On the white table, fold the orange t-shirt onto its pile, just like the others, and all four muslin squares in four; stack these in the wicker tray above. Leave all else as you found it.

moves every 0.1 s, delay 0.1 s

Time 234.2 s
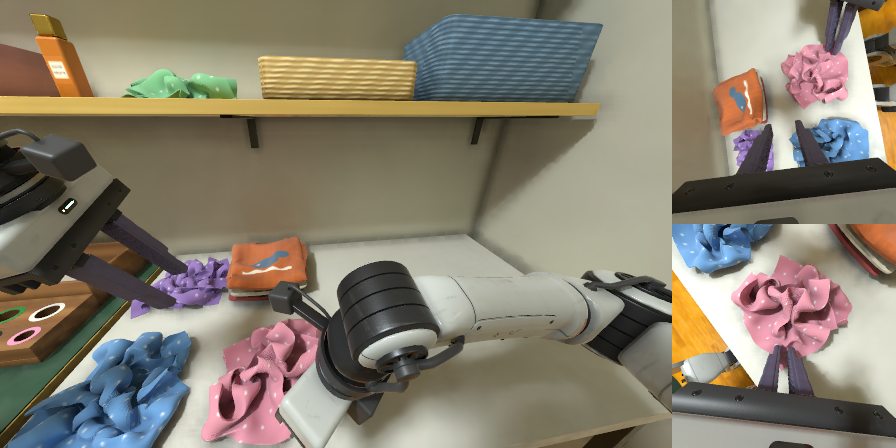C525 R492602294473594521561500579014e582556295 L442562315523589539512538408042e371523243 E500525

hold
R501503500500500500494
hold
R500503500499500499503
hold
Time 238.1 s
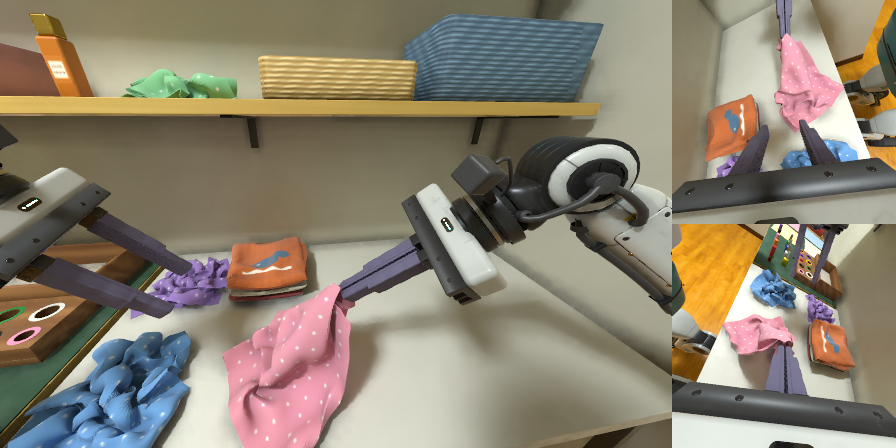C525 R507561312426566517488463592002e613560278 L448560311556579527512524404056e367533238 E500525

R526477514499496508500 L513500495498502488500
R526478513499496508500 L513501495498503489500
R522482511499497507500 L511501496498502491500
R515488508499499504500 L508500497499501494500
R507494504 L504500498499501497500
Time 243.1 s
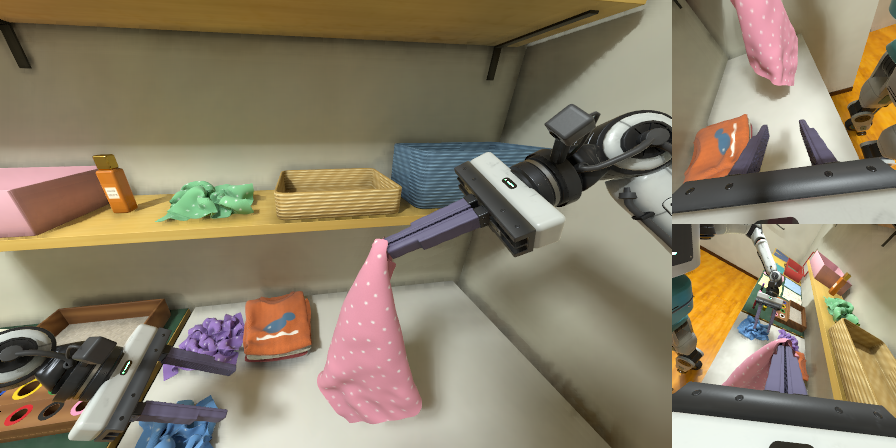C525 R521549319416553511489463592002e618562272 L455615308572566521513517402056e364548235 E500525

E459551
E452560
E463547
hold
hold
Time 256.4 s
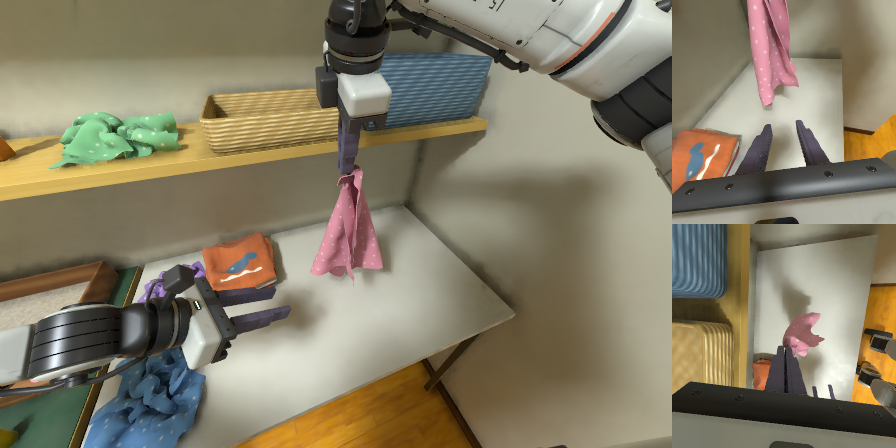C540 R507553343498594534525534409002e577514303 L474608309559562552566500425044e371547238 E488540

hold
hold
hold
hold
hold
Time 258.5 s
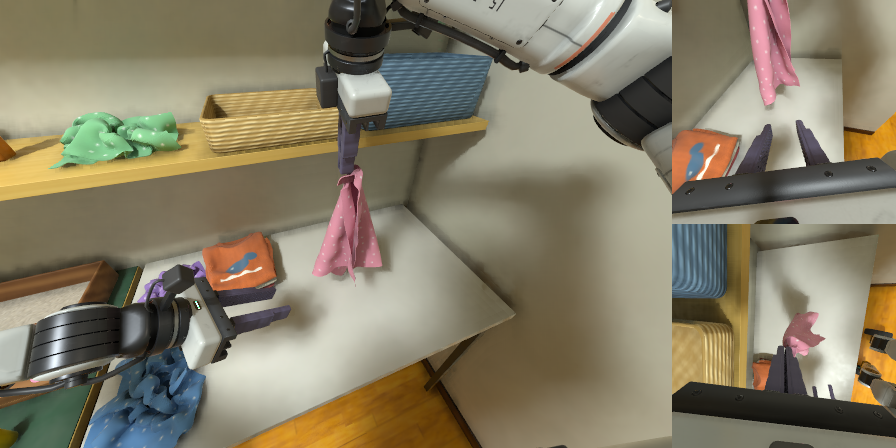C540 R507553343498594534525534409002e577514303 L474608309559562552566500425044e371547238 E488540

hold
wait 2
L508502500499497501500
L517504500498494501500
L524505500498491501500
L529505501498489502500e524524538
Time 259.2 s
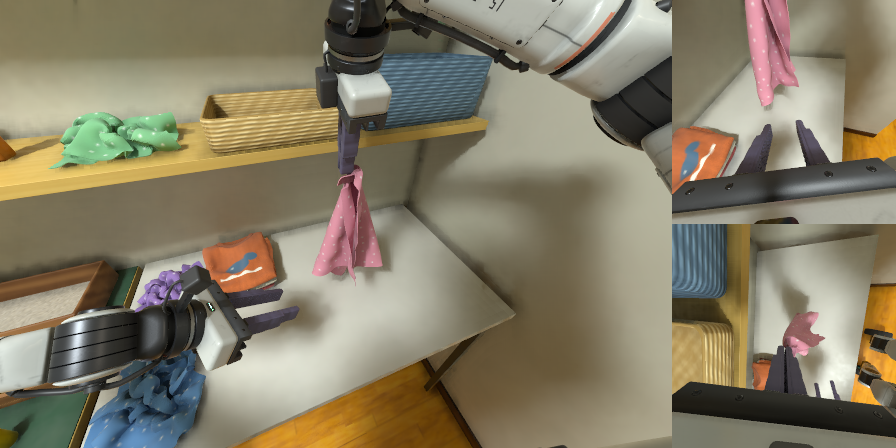C540 R507553343498594534525534409002e577514303 L479610309555563554571500429044e373550243 E488540

L530506502498487502500e532522544
L528506504498487502492
L526506505498487502500
L524506506498487502500
L523505508498489501500
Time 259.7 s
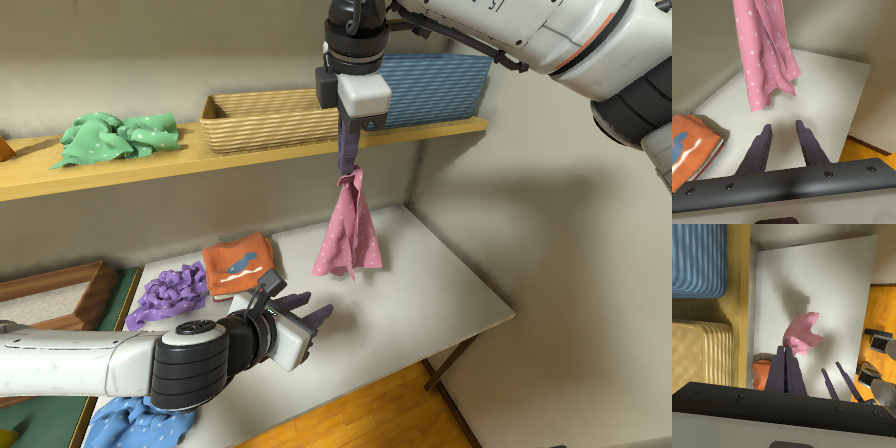C540 R507553343498594534525534409002e577514303 L495613311538568563585500448044e391563264 E488540

L521506509498490501500e538510523
L520506509498490501500e538508520
L519506509499490501500e537508517
L518505509499490501500
L516505509498491500500
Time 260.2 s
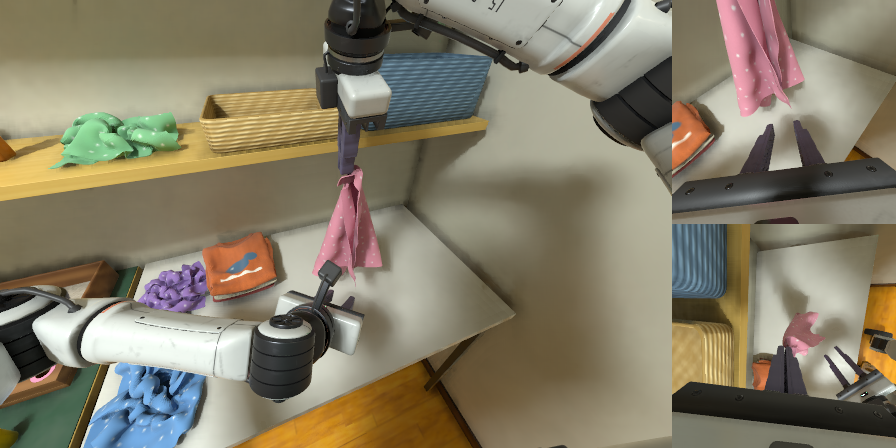C540 R507553343498594534525534409002e577514303 L505616315525570567593500464036e413569277 E488540

L512504507498493500500
L508503504499495500500
L504501502500497500500
hold
hold
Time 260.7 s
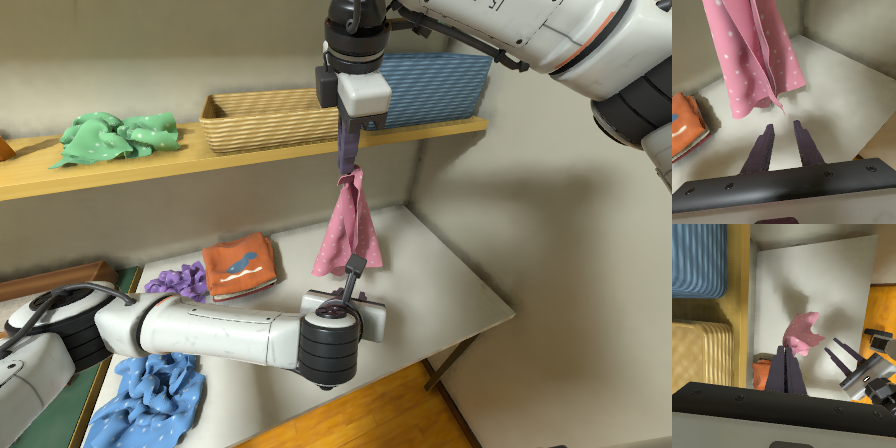C540 R507553343498594534525534409002e577514303 L511618318516572567597500477036e425571280 E488540

L501500503
L501500507
L501501510
L501501512
L502501513
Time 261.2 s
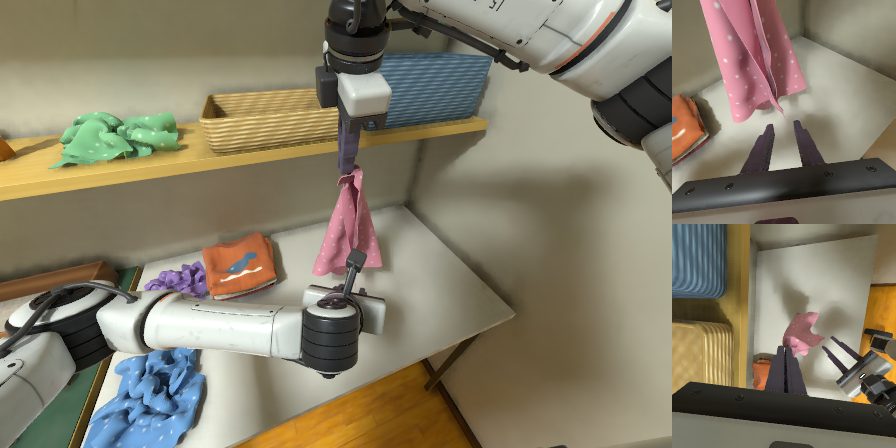C540 R507553343498594534525534409002e577514303 L511618321516572568597500477036e425571280 E488540

L503501512
L503500512
L502500512
L501500510
L501500507
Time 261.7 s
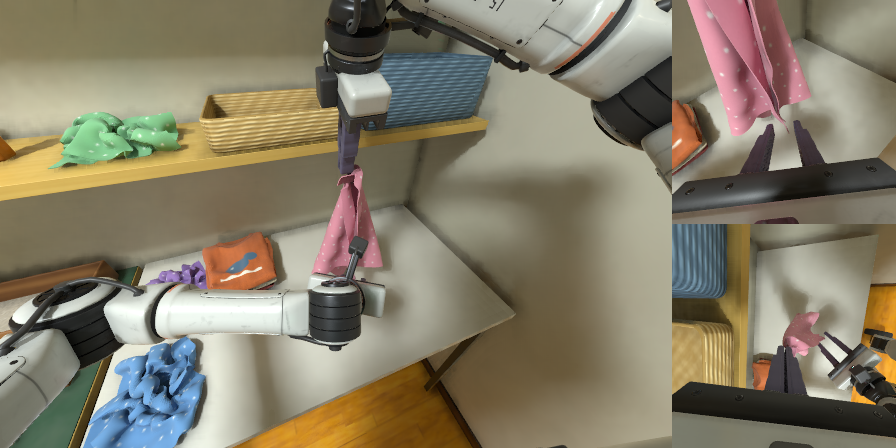C540 R507553343498594534525534409002e577514303 L513618329516572567597500476036e427570281 E488540

hold
hold
L500500500500500500488
hold
hold
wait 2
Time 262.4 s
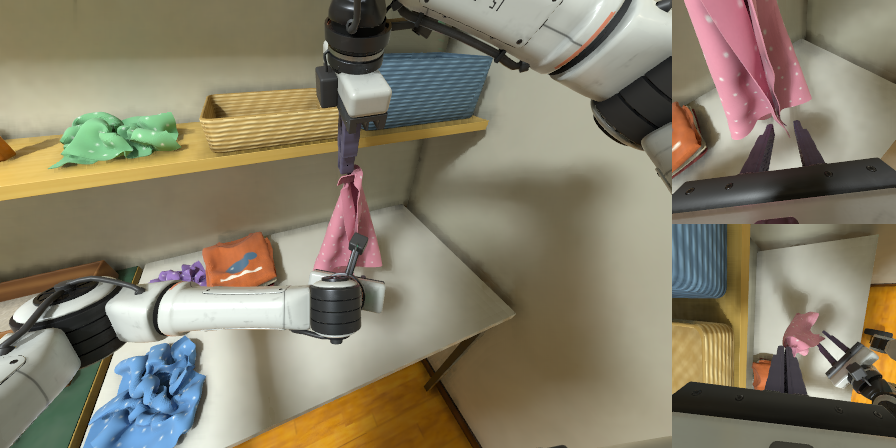C540 R507553343498594534525534409002e577514303 L513618330516572568597500476031e427570281 E488540

hold
L500500499500500500488
hold
hold
L500501501500500500494
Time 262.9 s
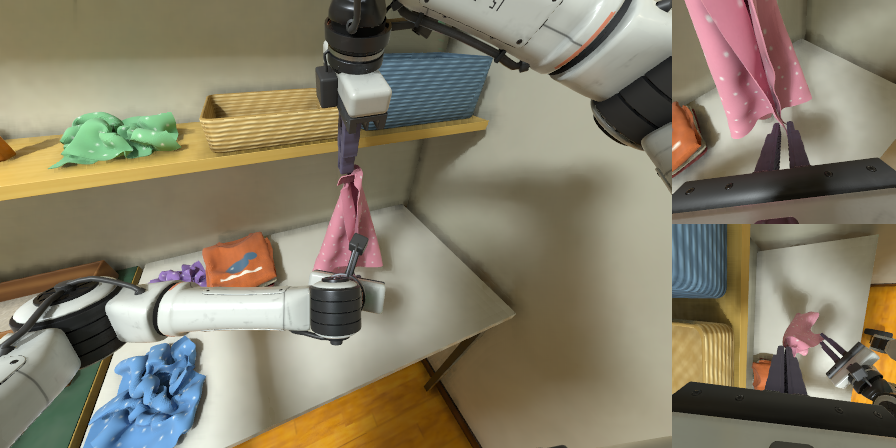C540 R507553343498594534525534409002e577514303 L513618330517572568597500476012e427570281 E488540

L500501501500500500494
L500500500500500500495
hold
hold
hold
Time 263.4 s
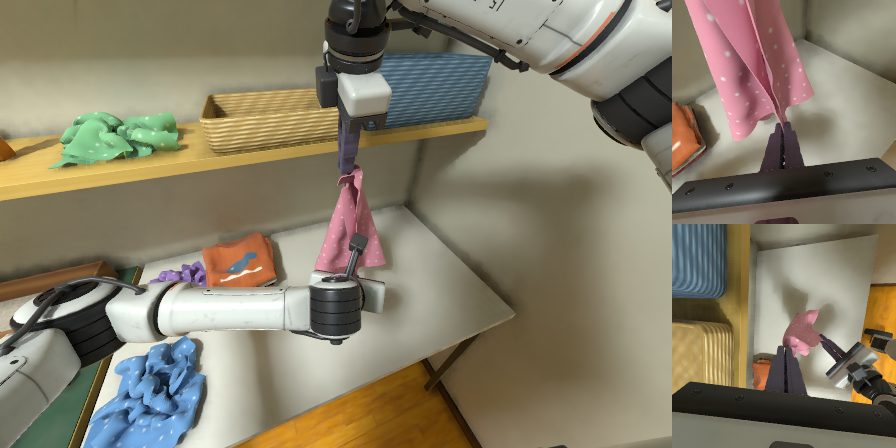C540 R507553343498594534525534409002e577514303 L513618330516572567597500476003e427570281 E488540

hold
hold
hold
hold
hold
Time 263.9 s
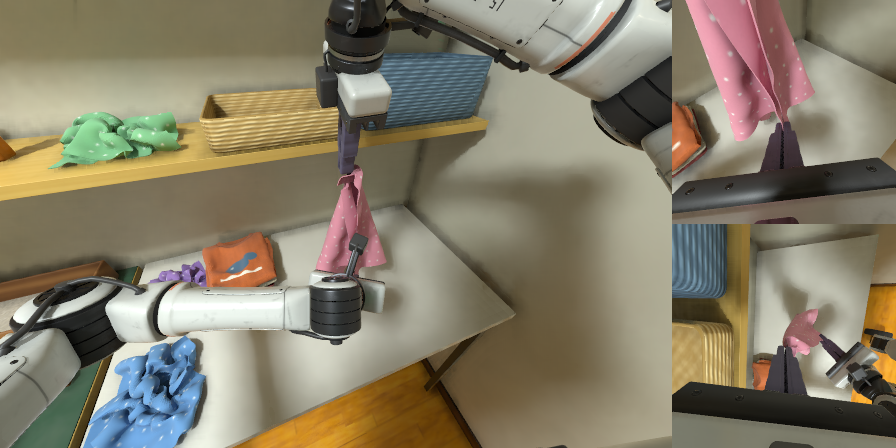C540 R507553343498594534525534409002e577514303 L513618330517572568597500476002e427570281 E488540

hold
hold
hold
hold
hold
hold
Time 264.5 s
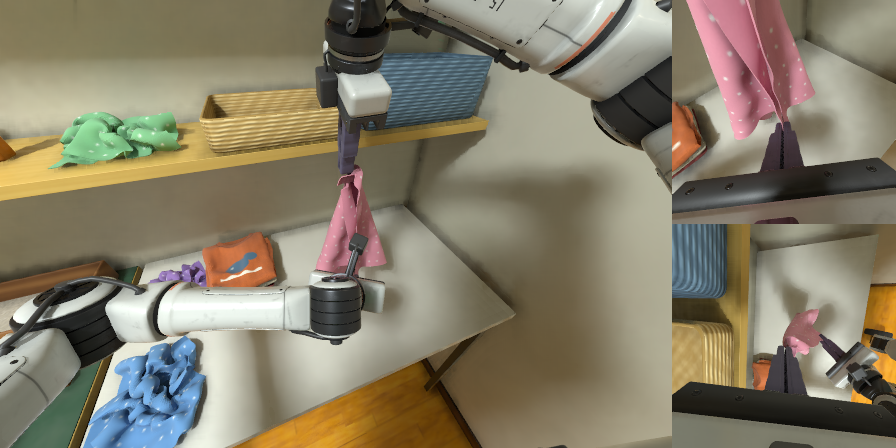C540 R507553343498594534525534409002e577514303 L513618330517572568597500476002e427570281 E488540

hold
hold
R503501498500499501500 L496497495500502502500
R506502497499499502500 L490494490499505503500
R508503495499499502500 L485492485499507504500
R509504494499498502500 L482489483499508506500
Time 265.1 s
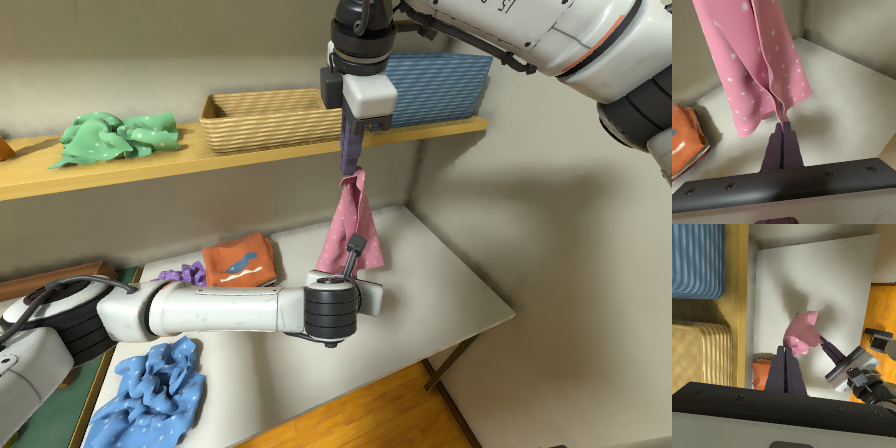C540 R508553343496594534525534409002e580515303 L511617328517573567596502473002e424569281 E488540

R511505493499498503500 L481488482498508507500
R512506493498498503500 L482487483498508506500e479483497
R511506493498498503500 L481487484498509506500e479480496
R510506493499499502500 L480486485498509507500
R510507493499499502500 L481485486498509506500
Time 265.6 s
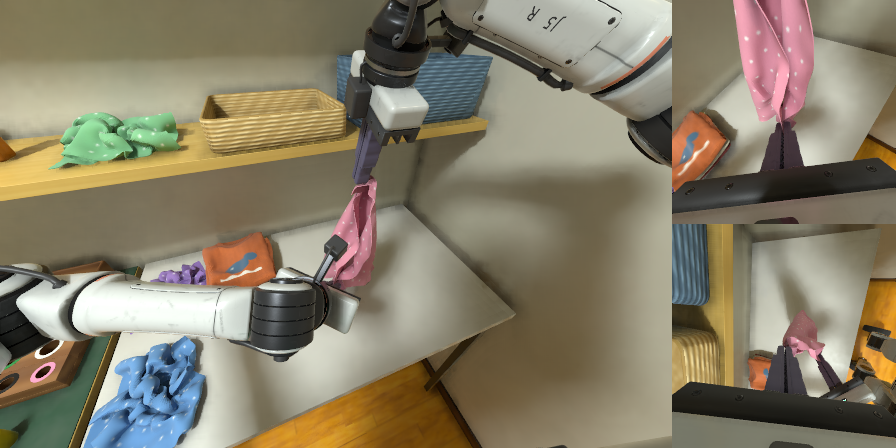C540 R514556339490594532527533410002e589519301 L501610318520576562590512457002e412561279 E488540

R510507492499498503500 L481485487498509506500
R510508492499498503500 L481485488498509507500
R510509492498498503500 L481484489498510508500
R509510492498498503500 L480482490498511508500
R509510492499498503500 L480481490498511507500
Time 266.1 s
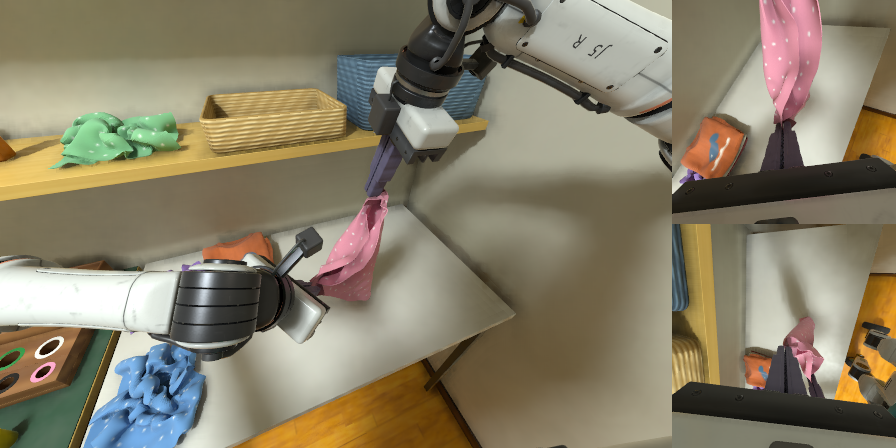C540 R520560335484594530528533410002e599524298 L490602311520580556578521441002e401551274 E488540

R510510491499498503500 L481481490498510507500
R510511491499498504500 L481481490498510507500
R509511492498498504500 L482480491498510508500
R509511491498498503500 L483479493498510508500
R508511491499498503500 L484478494498511508500
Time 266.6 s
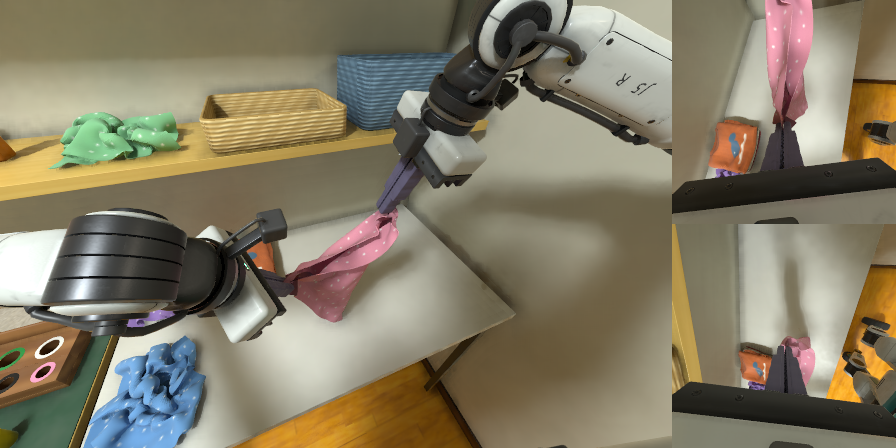C540 R525566330476593527529534411002e609530293 L479591306520585549561529426002e391541267 E488540

R508511491499497504500 L485478494498512508500
R508511491498497504500 L486477494498512508500e492481489
R507511492498498503500 L487477495498512508500
R505508493499498503500 L489481497498510507500
R504506495 L493488498499507505500
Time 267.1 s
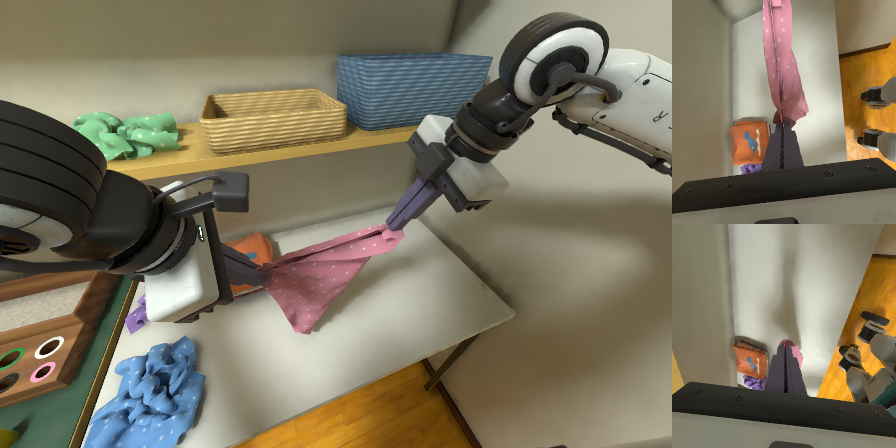C540 R529572325468592524531534411002e617535286 L471578303517589542538534414002e386531261 E488540

L496494500499503503500
L498498500
hold
hold
hold
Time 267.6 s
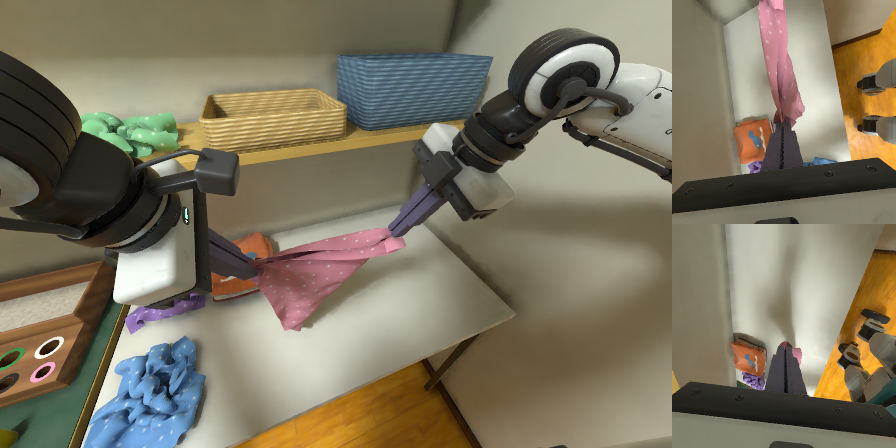C540 R529574323466591523532534411002e619536284 L469575302515590540531534411002e387529261 E488540

hold
hold
hold
hold
hold
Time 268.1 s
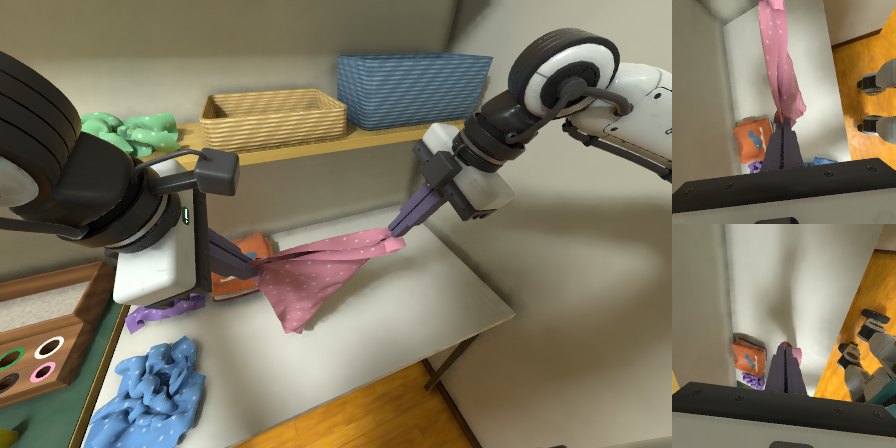C540 R529574323466591523532534411002e619536284 L469575302515590540531534411002e387529261 E488540

hold
hold
hold
hold
hold
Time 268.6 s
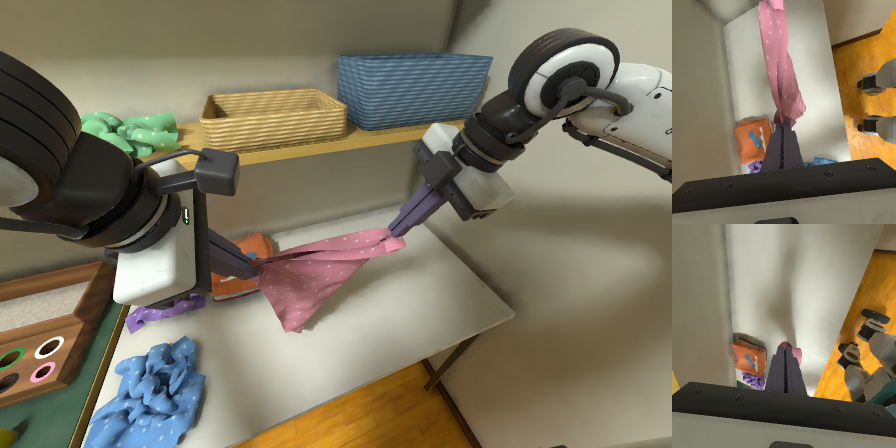C540 R529574323466591523532534411002e619536284 L469575302515590540531534411002e387529261 E488540

hold
R498497503 L502507501501496498500
R494493505501501497500 L505515503502493495500
R489489508502502495500 L508522506502490492500
R485486510502502495500 L511526507502488490500
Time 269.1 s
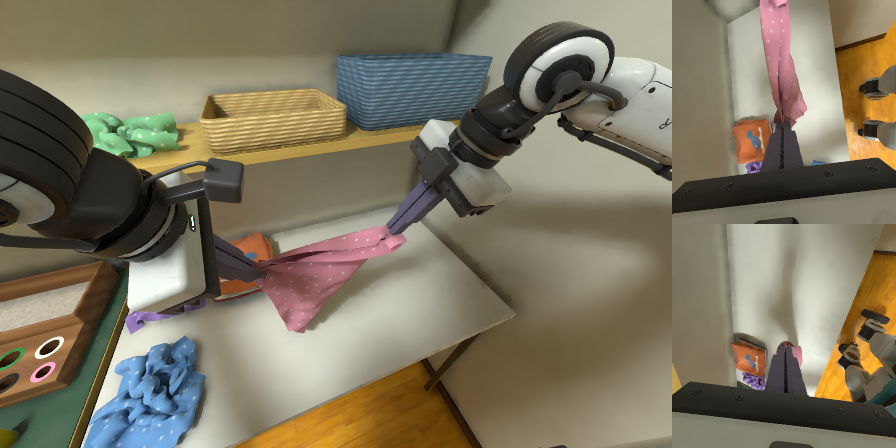C540 R528572324468592523532534411002e617535286 L470578303516589542536534413002e386531261 E488540

R484486510502502495500 L514528508503488489500
R484485510502502495500 L516527510503487489500
R484485510502501495500 L518527510502487490500
R484486510502501495500 L520527511502488490500
R484486510502502496500 L522527513503488490500
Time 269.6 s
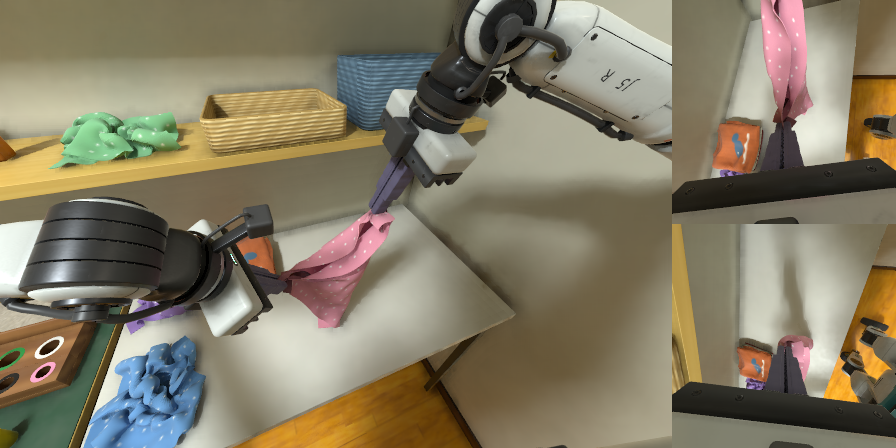C540 R521565329477593527532533411002e603528296 L477591307521585549560528425002e389543265 E488540

R483486510502502496500 L522526514503488490500
R483487511502501495500 L522524515503487490500
R483489511502501495500e473484506 L522523516503487490500e519525510
R483490511502502496500 L522522517503488490500e520525509
R484491510502502496500 L522520518503488489500e521528506
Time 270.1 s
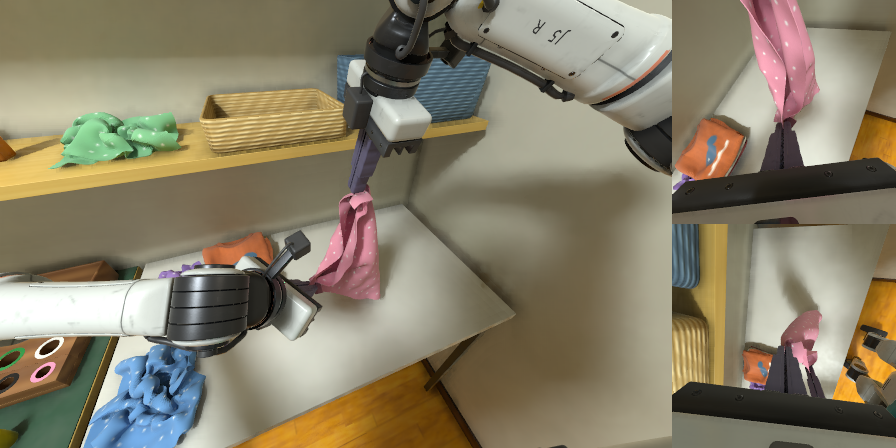C540 R511558335486594530533533412002e588519302 L489606314524578558580518443002e399557272 E488540

R483492511503502495500 L523519519503487489500e523527506
R483493511503501495500 L522517520502487490500
R487494508502501497500 L517513517502490492500
R492496506501501498500 L512508512502494495514
R496498503 L506504506501497497507
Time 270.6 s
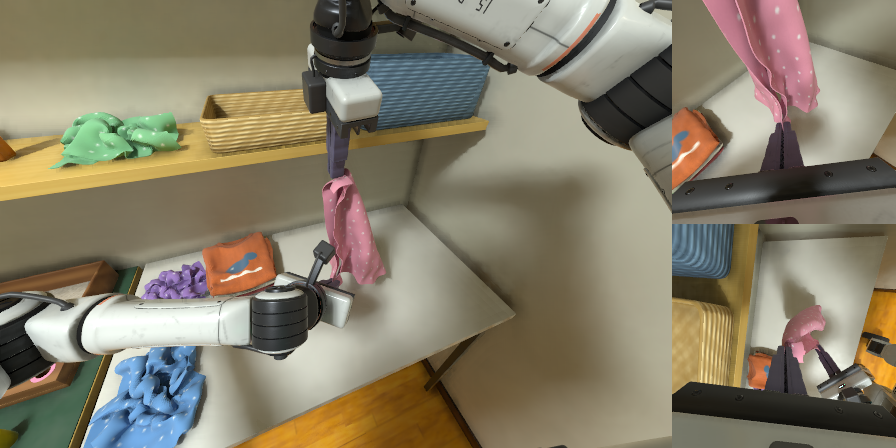C540 R502554341496594534533533412002e574514303 L501616325523571566593503464002e412571275 E488540

L502501502
hold
L500499500500500500513
hold
hold
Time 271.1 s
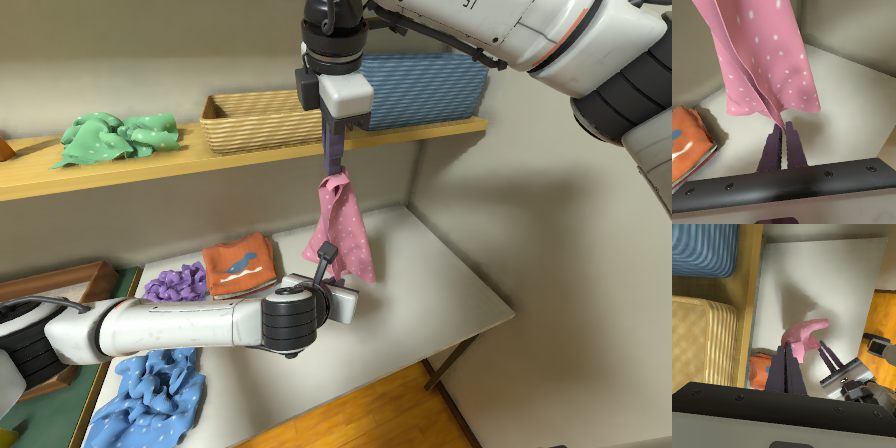C540 R501553342497594534533533412002e572513304 L504618327523570568595500468009e413572275 E488540

hold
hold
hold
L500500500500500500509
hold
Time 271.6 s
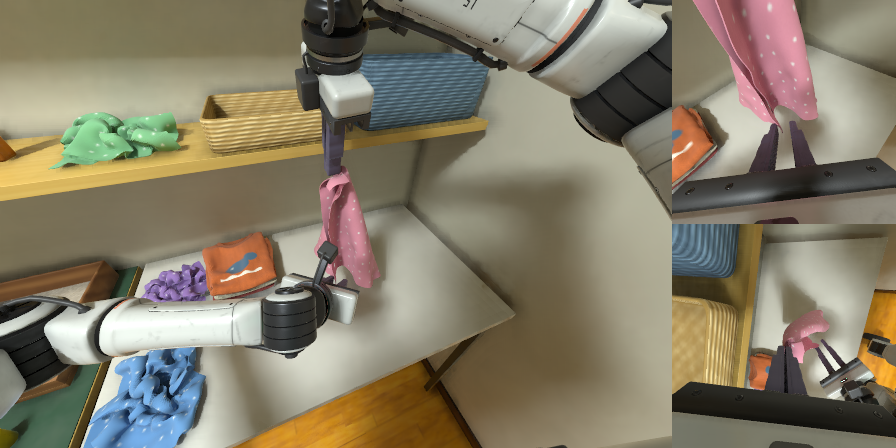C540 R501553342497594534533533412002e572513304 L504618327523570568595500468022e413572275 E488540

L499500499500500500505
L499499494
L498498489
L497498484
L497498481
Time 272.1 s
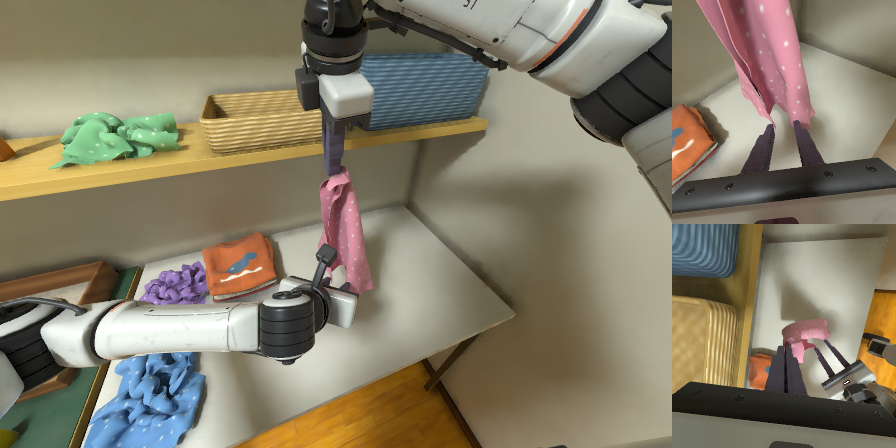C540 R501553342497594534533533412002e572513304 L503617325523569568595500468036e412572275 E488540

L498497483
L498498488
L498500494
L500500498
hold
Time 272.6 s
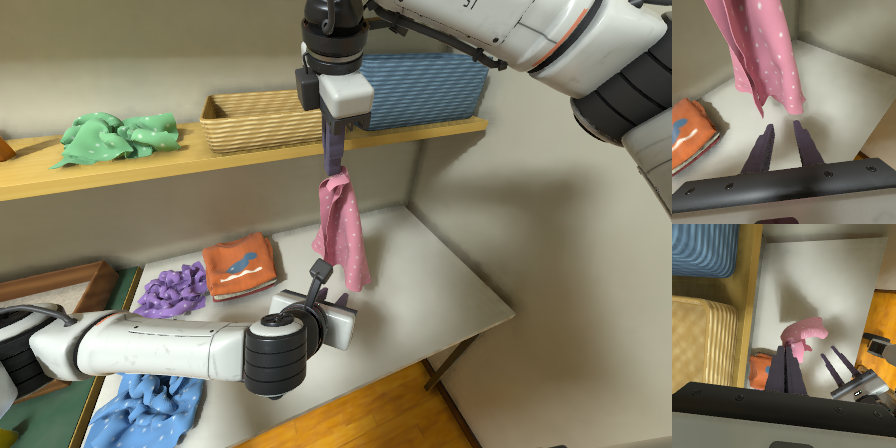C540 R501553342497594534533533412002e572513304 L502616317523569568595500468036e411574274 E488540

hold
hold
hold
hold
hold
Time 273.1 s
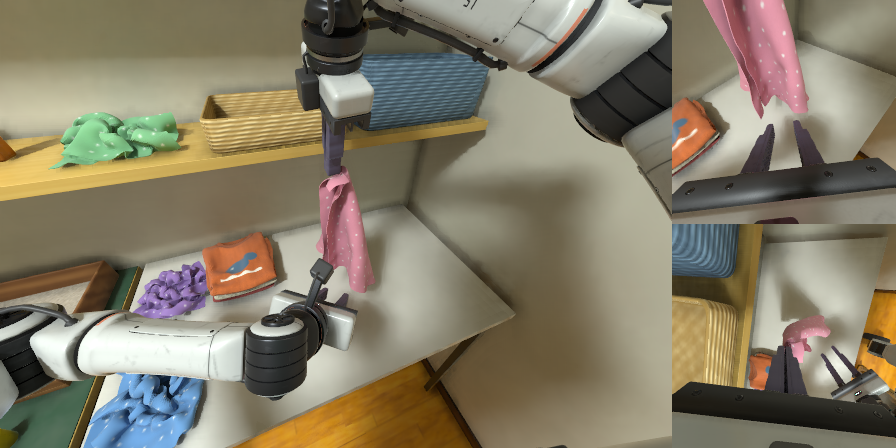C540 R501553342497594534533533412002e572513304 L502616317523570568595500468036e411574274 E488540

hold
hold
hold
hold
hold
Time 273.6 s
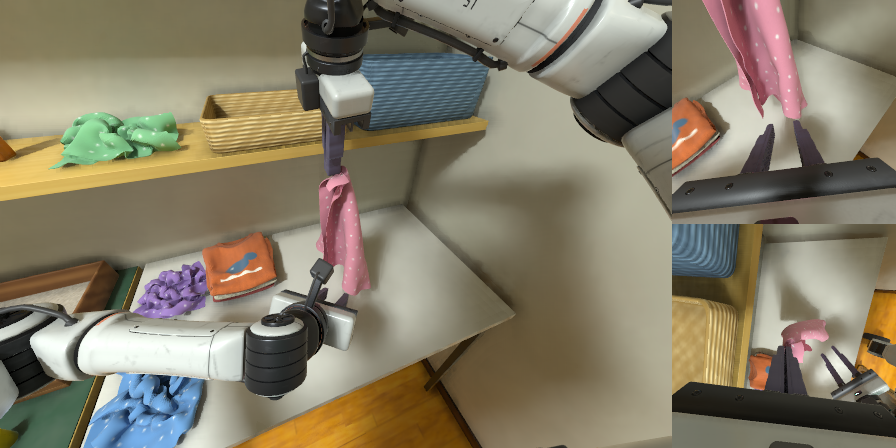C540 R501553342497594534533533412002e572513304 L502616317523570568595500468036e411574274 E488540

hold
hold
hold
hold
hold
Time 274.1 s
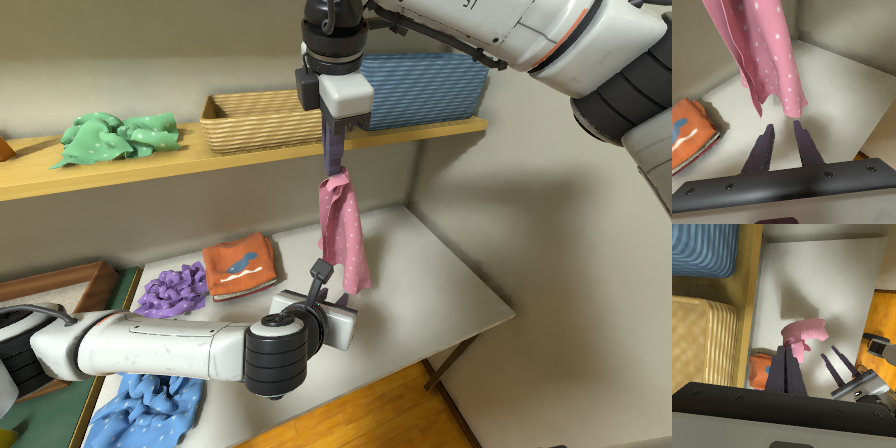C540 R501553342497594534533533412002e572513304 L502616317523570568595500468036e411574274 E488540

hold
hold
hold
hold
hold
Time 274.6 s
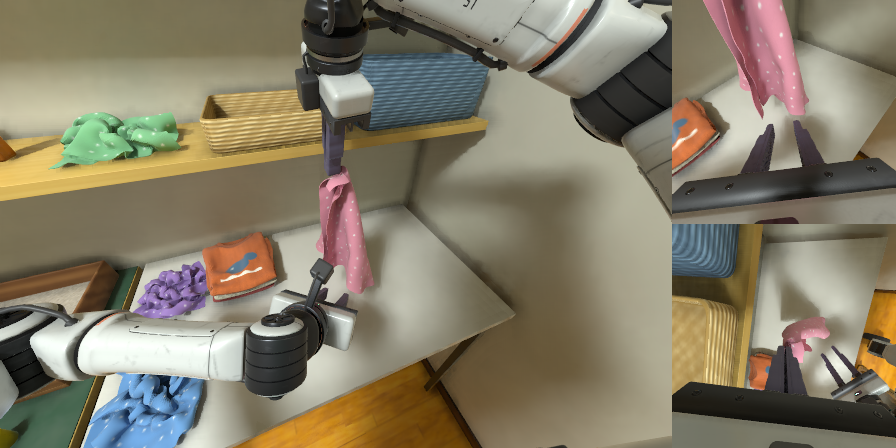C540 R501553342497594534533533412002e572513304 L502616317523570568595500468036e411574274 E488540

hold
hold
hold
hold
hold
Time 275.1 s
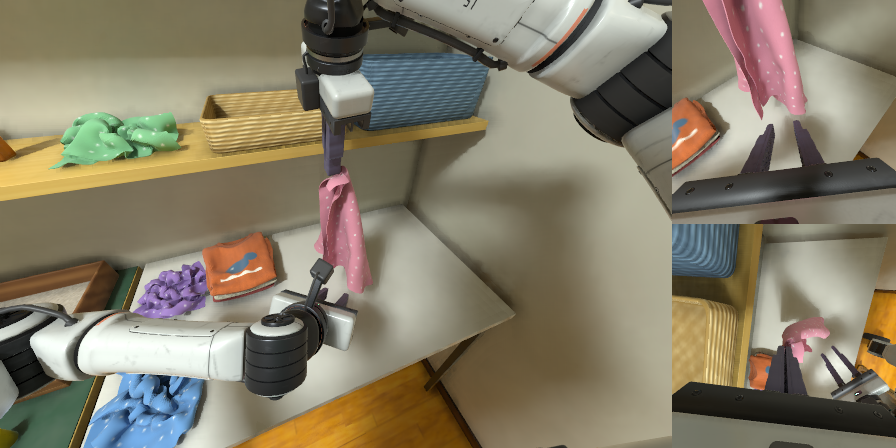C540 R501553342497594534533533412002e572513304 L502616317523570568595500468036e411574274 E488540

hold
hold
hold
hold
hold
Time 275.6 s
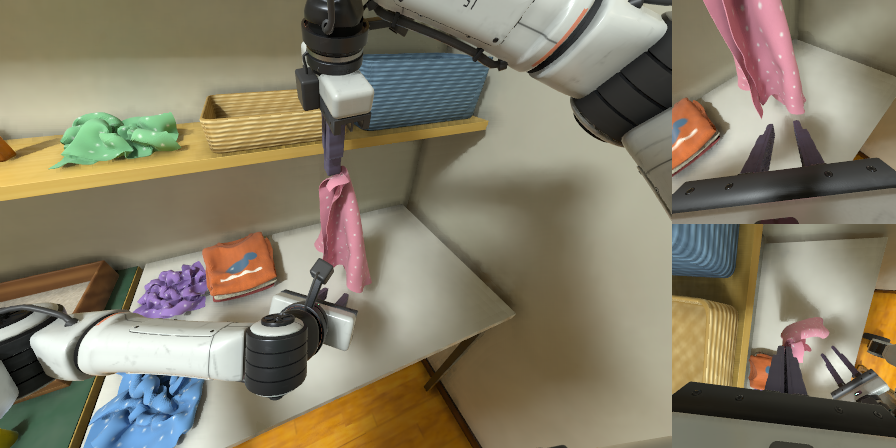C540 R501553342497594534533533412002e572513304 L502616317523570568595500468036e411574274 E488540

hold
hold
hold
hold
hold
hold
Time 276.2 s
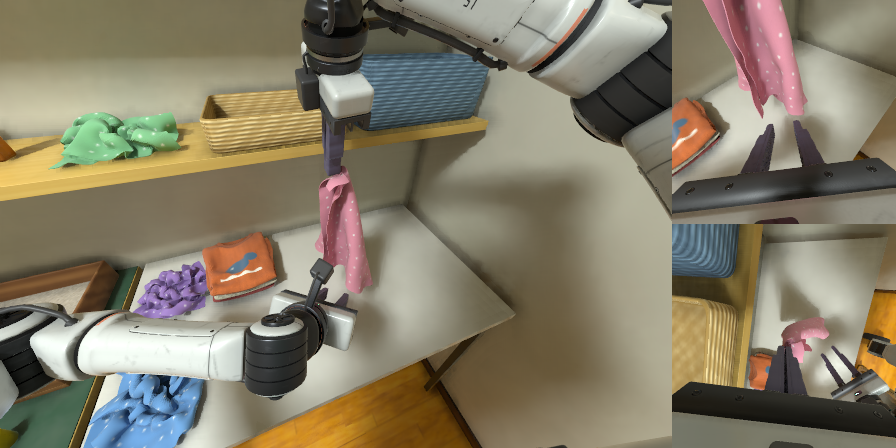C540 R501553342497594534533533412002e572513304 L502616317523570568595500468036e411574274 E488540

hold
hold
hold
hold
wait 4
L497501500500497500500
